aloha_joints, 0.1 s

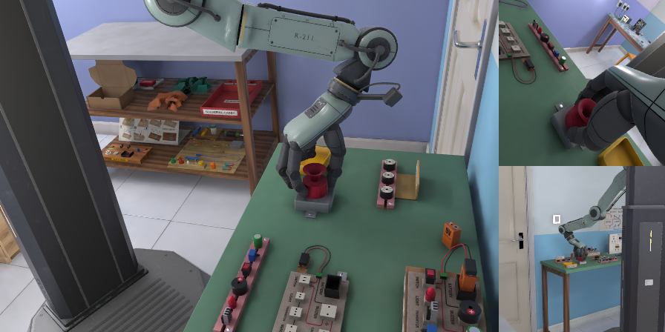R joints -41 36 39 -13 -110 167, 489 261 46, 7 -5 -100, -57 -82 0, 36, tips 21 28 148, 31 83 150, 7 83 149, -13 49 74. Torso joints 680. Base. Camera 897 -296 529, -61 58 -53, 73 67 -10
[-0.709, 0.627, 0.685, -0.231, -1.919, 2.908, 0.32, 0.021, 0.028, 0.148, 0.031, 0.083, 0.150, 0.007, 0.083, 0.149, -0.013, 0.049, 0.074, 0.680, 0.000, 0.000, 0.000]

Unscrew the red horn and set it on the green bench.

[-0.748, 0.544, 0.836, -0.350, -1.930, 2.692, 0.18, 0.024, 0.068, 0.133, 0.028, 0.061, 0.143, 0.007, 0.064, 0.142, -0.013, 0.049, 0.071, 0.680, 0.000, 0.000, 0.000]
